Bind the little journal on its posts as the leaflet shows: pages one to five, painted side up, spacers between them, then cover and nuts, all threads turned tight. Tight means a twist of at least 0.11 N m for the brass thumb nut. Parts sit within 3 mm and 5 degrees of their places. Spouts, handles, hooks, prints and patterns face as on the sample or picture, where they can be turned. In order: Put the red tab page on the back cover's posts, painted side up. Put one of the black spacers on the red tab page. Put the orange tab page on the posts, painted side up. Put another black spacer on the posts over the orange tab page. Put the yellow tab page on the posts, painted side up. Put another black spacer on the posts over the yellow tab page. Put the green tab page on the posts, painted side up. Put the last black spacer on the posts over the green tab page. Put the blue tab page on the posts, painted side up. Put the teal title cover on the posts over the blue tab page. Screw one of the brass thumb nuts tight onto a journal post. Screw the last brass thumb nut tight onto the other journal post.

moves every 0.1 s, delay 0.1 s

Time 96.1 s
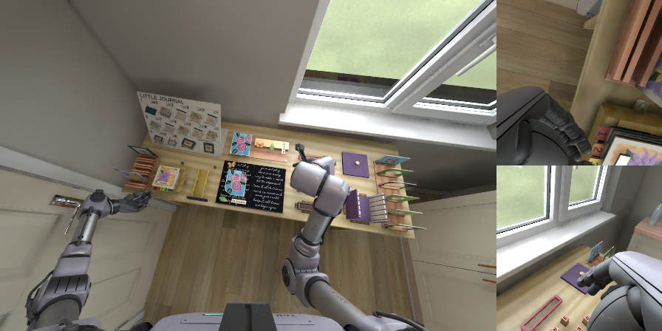C568 R561642309492590542598500518096t515488623i526605624m505606625r484606622l460602603e543649219 L376706294572528563516404524008t515464624i521442626m505442626r489460566l473462559e385626209

L519478498509522515500t500511500i501489500m500489500
L519479497509522515500t500509500
L519481498510522514500t500505500
L518485498510521513500
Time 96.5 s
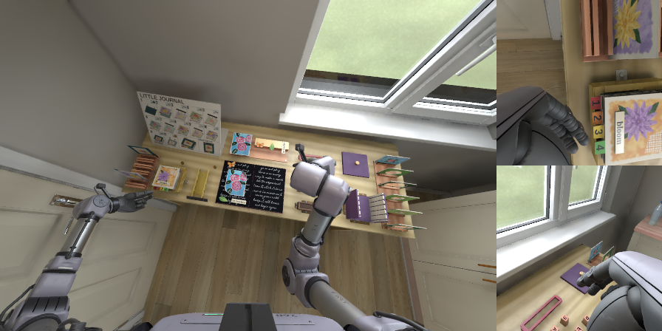C568 R561642309492590542598500518096t515488623i526605624m505606625r484606622l460602603e543649219 L384697292582538543541409503031t515476624i523430626m505430626r489460566l473462559e380620200

L519487498509521514500
L520489498509522515500
L520491499510522514500
L520494499510521514500
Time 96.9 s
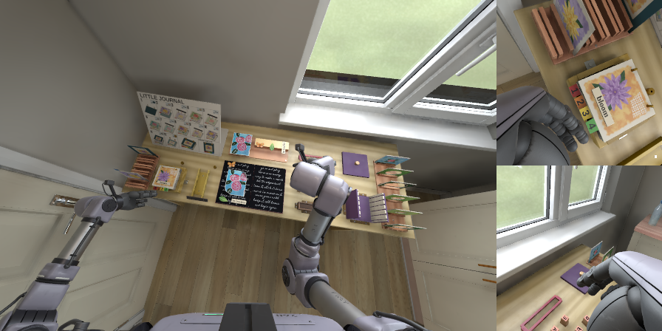C568 R561642309492590542598500518096t515488623i526605624m505606625r484606622l460602603e543649219 L392691290583552522556421475035t515478624i523429626m505428626r489460566l473462559e378617195

L520496499509521514500
L521499499509521514500
L521501500509521514500
L522504500510521515500
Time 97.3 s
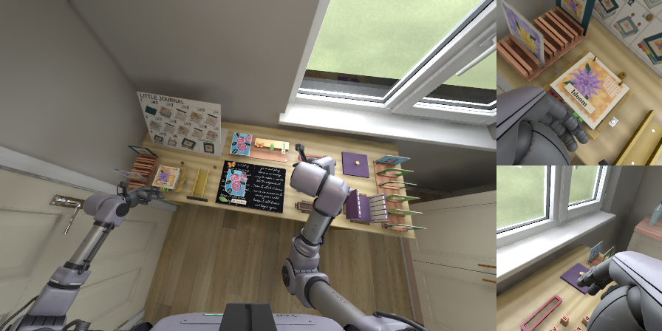C568 R561642310492590542598500518096t515488623i526605624m505606625r484606622l460602603e543649219 L401690289574567504558439446035t515478624i523429626m505428626r489460566l473462559e383621192

L522506500510521514500
L522508499509521514500
L522510500509520514500
L523513500509521515500
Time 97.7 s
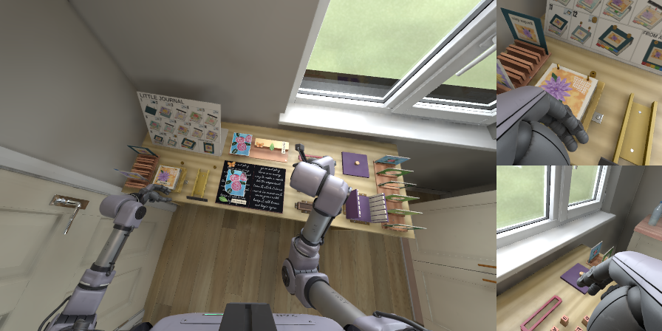C568 R561642309492590542598500518096t515488623i526605624m505606625r484606622l460602603e543649219 L409693288557582494548461421035t515478624i523429626m505428626r489460566l473462559e395632189

L522516500509521515500
L522519500509522515500
L523521500509522515500
L524523500510522515500
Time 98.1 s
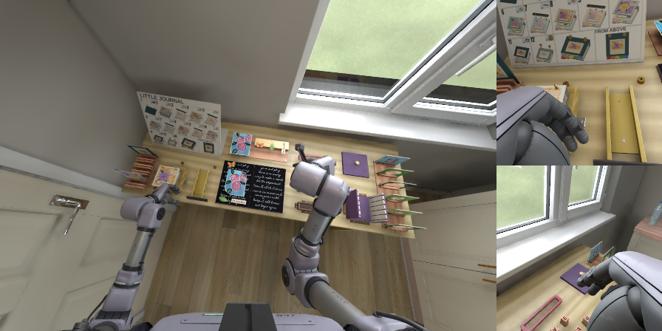C568 R561642309492590542598500518096t515488623i526605624m505606625r484606622l460602603e543649219 L418700288534594491527481405035t515478624i523429626m505428626r489460566l473462559e413643188

L522525500510521514500
L522527500509521514500
L523529501509522515500
L517521501507516511500
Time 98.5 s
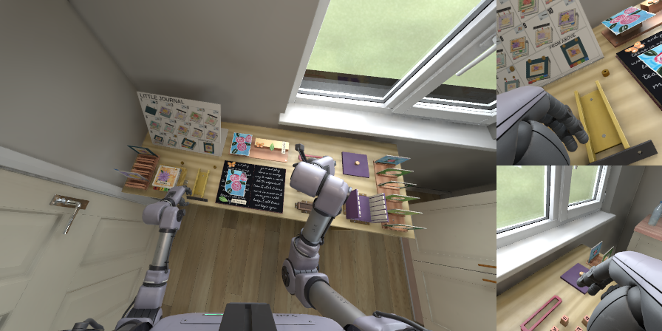C568 R561642309492590542598500518096t515488623i526605624m505606625r484606622l460602603e543649219 L427711289511599497497498400035t515478624i523429626m505428626r489460566l473462559e431648187

L507509500503507505500
hold
hold
L500502499
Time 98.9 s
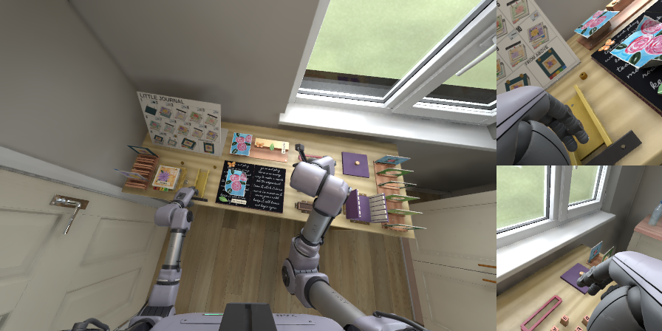C568 R561642309492590542598500518096t515488623i526605624m505606625r484606622l460602603e543649219 L431717289500600503482503402035t515478624i523429626m505428626r489460566l473462559e438649187

L500511499
L500520500
L500519501
L500514500
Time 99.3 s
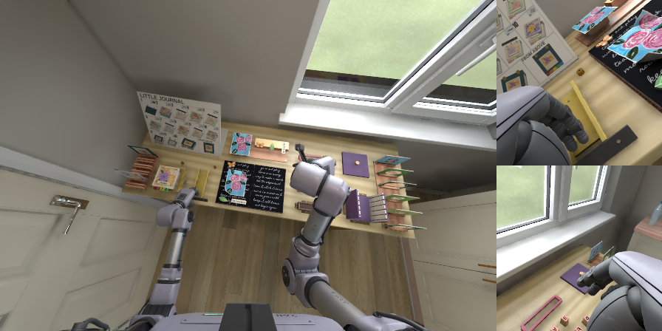C568 R561642309492590542598500518096t515488623i526605624m505606625r484606622l460602603e543649219 L431721289500600503482503402035t515478624i523429626m505428626r489460566l473462559e438650189

L500508500
hold
hold
Lt500498500i500503500m500502500
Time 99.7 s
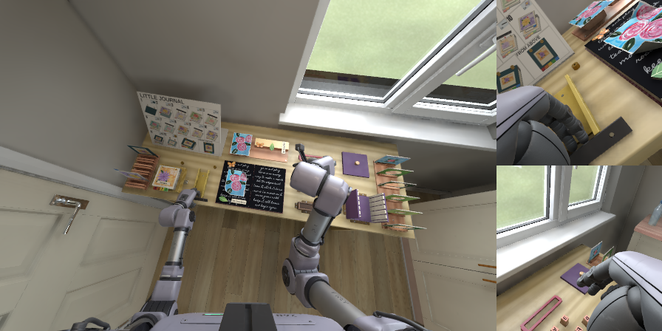C568 R561642309492590542598500518096t515488623i526605624m505606625r484606622l460602603e543649219 L431725289500600503482503402035t515478624i523429626m505428626r489460566l473462559e438650190

Lt500494500i499507500m500506500
hold
Lt500495500i499507500m500506500
Lt500496500i499507500m500506500
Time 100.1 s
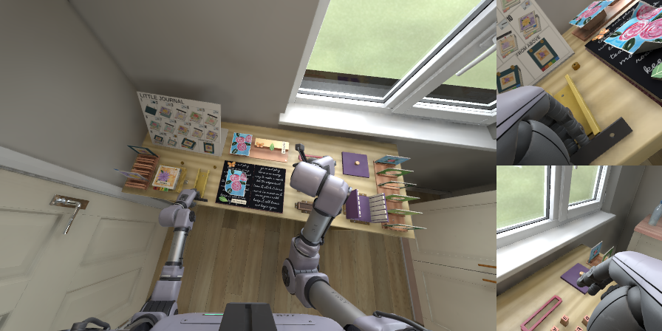C568 R561642309492590542598500518096t515488623i526605624m505606625r484606622l460602603e543649219 L431725289500600503482503402024t515473624i522435626m505434626r489460566l473462559e438650190

Lt500496500i499507500m500506500
Lt500496500i499507499m500506499
Lt500496500i499507499m500506499
Lt500496500i499507500m500505500
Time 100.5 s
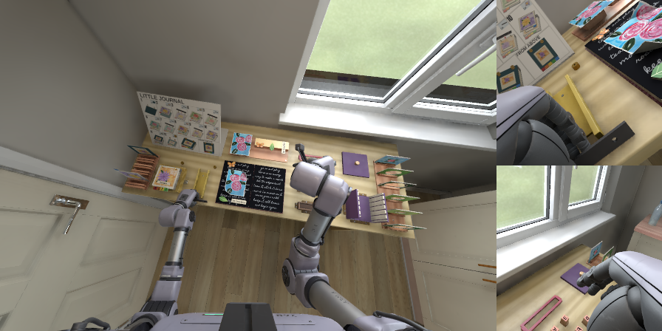C568 R561642309492590542598500518096t515488623i526605624m505606625r484606622l460602603e543649219 L431725289500600503482503402012t515469624i521443626m505441625r489460566l473462559e438650190

Lt500495500m500504500
Lt500495500m500505500
Lt500495500i500502499m500505500
Lt500497499i500505498m500501499
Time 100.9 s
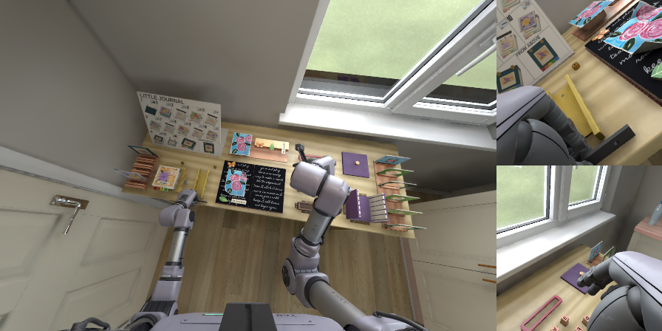C568 R561642309492590542598500518096t515488623i526605624m505606625r484606622l460602603e543649219 L431725289500600503482503402002t515464625i521448626m505447625r489460566l473462559e438650190

Lt501494497i499507497m500501498r500500498l500500499
Lt501489496i499509497m500502498r500500497l500500497
Li499507498m500504498
Lr500500497
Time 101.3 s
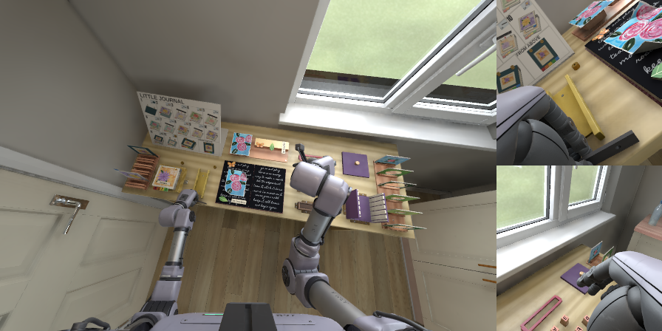C568 R561642309492590542598500518096t515488623i526605624m505606625r484606622l460602603e543649219 L431725289500600503482503402000t514463624i521450626m505447624r489460564l473462557e438650190

Lt502490497i499508497r500500497l500500498
Li499507497l500500498
Lr500500497l500500498
Ll500499498
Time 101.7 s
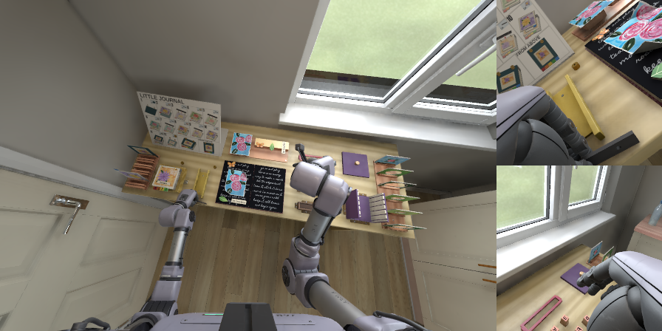C568 R561642309492590542598500518096t515488623i526605624m505606625r484606622l460602603e543649219 L431725289500600503482503402000t514463624i521450625m505447624r489460561l473462555e438650190

L500499500
L500491500r500499498l500499498
L500483501
L501486507495498501500
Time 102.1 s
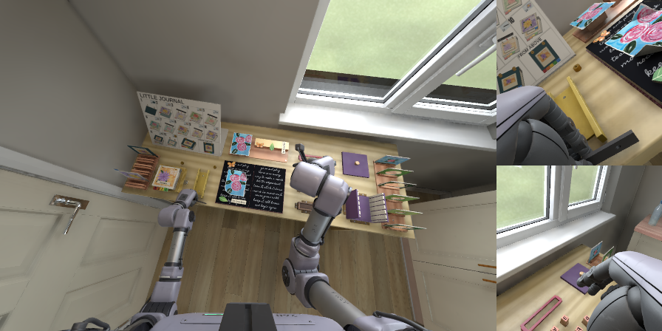C568 R561642309492590542598500518096t515488623i526605624m505606625r484606622l460602603e543649219 L431722289500600503482503402000t514463624i521450625m505448624r488459558l473461553e438650189

L502493513489495502500r500499499l500499499
L503497518486494503500
L502499518485494504500
L502501518484494504500r500499499l500499499
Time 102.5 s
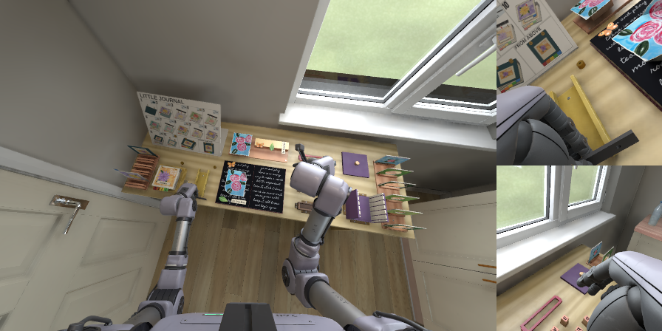C568 R561642309492590542598500518096t515488623i526605624m505606625r484606622l460602603e543649219 L432720294498599487489486402000t514463624i521450625m505448624r488458557l472460552e441651197

L503502517485494503500
L502504511491496502500
L501506504t502492497i500505498m500502499
Lt501497499i500502499m500501499
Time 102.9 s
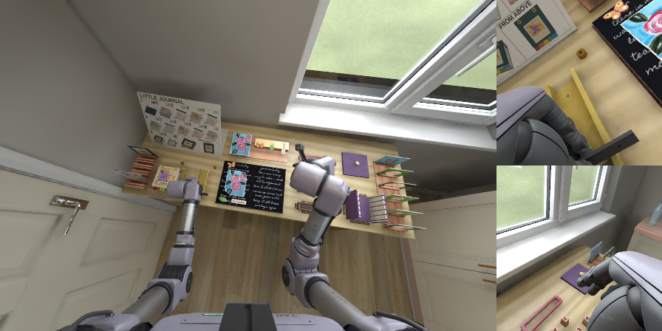C568 R561642310492590542598500518096t515488623i526605624m505606625r484606622l460602603e543649218 L433721299496595469497469405000t514463624i521450625m505448624r488457556l472460551e446652213

L500502500t500501500i500499500m500499500
hold
Lt500501500i500499500m500499500
Lt500501500m500499500
